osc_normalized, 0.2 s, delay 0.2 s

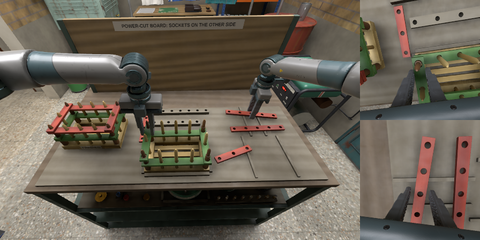R 715 -386 34, 0 0 -100, -99 16 0, 46. L 532 107 126, 0 3 -100, 0 -100 -3, 27. Base. Camera 151 -16 594, 68 -1 -73, -2 -100 -1

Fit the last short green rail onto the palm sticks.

[0.000, 0.000, 0.000, 0.000, 0.000, 0.000, 0.29, 0.002, 0.000, -0.028, 0.000, 0.000, 0.000, 1.00, 0.000, 0.000, 0.000]
